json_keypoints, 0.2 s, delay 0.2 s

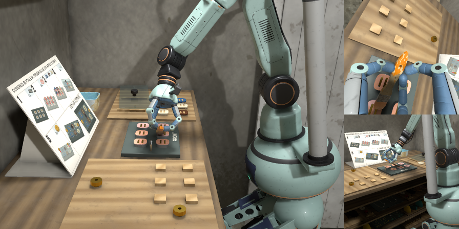R 377 136 90, 17 60 -78, 98 -14 11, 18, tips 0 -24 132, 14 7 129, -7 8 129. Base. Camera 361 1170 539, -3 -93 -36, -100 2 3
{"arm": {"points": [357.1, 63.6, 183.6, 358.8, 138.7, 88.2, 396.0, 133.6, 92.3], "thumb": [0.0, -24.1, 132.0], "index": [13.7, 7.4, 129.3], "middle": [-7.4, 8.1, 128.9]}, "base": [0.0, 0.0, 0.000]}

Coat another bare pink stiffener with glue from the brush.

{"arm": {"points": [348.1, 70.6, 185.0, 358.0, 144.9, 90.6, 380.0, 141.8, 93.2], "thumb": [0.0, -8.7, 123.7], "index": [10.1, -2.5, 123.3], "middle": [-6.2, -6.4, 122.6]}, "base": [-0.1, 0.0, 0.000]}
